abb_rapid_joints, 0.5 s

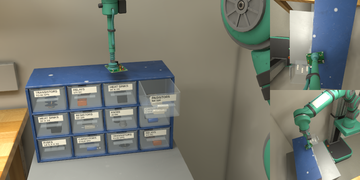R joints 72 33 7 65 -26 88 -111, 264 -614 289, 0 -1 -100, 24 -97 1, 0. Torso joints 535. Camera 321 256 581, -13 -92 -38, -99 15 -2
MoveAbsJ [71.5,33.1,7.1,65.4,-26.0,88.1,-111.2], vmax, fine, tool0;
g_MoveTo 0.0;
Set_torso [535.2];

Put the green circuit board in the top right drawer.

MoveAbsJ [79.3,18.7,12.5,81.4,-22.4,79.9,-105.1], vmax, fine, tool0;
